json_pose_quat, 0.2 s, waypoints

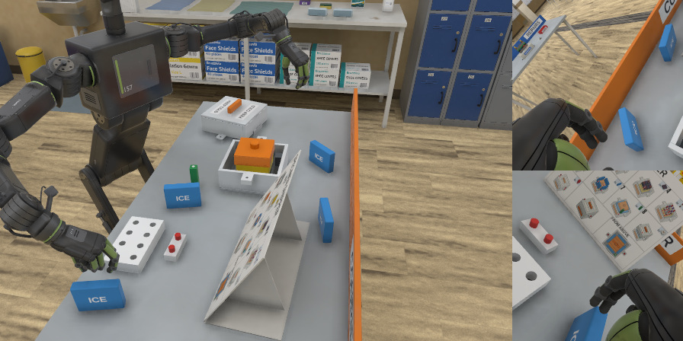R 512 -480 121, 0 1 -100, 72 70 0, 47, tips 15 16 124, 24 78 125, 6 77 125, -10 40 66, -21 39 59. L 469 383 298, 0 1 -100, -100 0 0, 30, tips 15 -24 125, 23 -69 126, 6 -69 125, -10 -40 66, -22 -39 59. Base. Camera 1251 -751 865, -53 63 -57, 77 64 -1
{"right": {"position": [0.512, -0.480, 0.121], "rotation": [0.004, -0.390, -0.921, -0.004], "gripper": 0.047, "thumb": [0.015, 0.016, 0.124], "index": [0.024, 0.078, 0.125], "middle": [0.006, 0.077, 0.125], "ring": [-0.010, 0.040, 0.066], "little": [-0.021, 0.039, 0.059]}, "left": {"position": [0.469, 0.383, 0.298], "rotation": [0.002, -0.706, 0.709, 0.003], "gripper": 0.030, "thumb": [0.015, -0.024, 0.125], "index": [0.023, -0.069, 0.126], "middle": [0.006, -0.069, 0.125], "ring": [-0.010, -0.040, 0.066], "little": [-0.022, -0.039, 0.059]}, "base": [0.000, 0.000, 0.000]}

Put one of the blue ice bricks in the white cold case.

{"right": {"position": [0.514, -0.481, 0.120], "rotation": [0.004, -0.389, -0.921, -0.004], "ring": [-0.010, 0.040, 0.065]}, "left": {"position": [0.471, 0.382, 0.297], "rotation": [0.001, -0.706, 0.708, 0.004]}, "base": [0.012, -0.022, 0.000]}
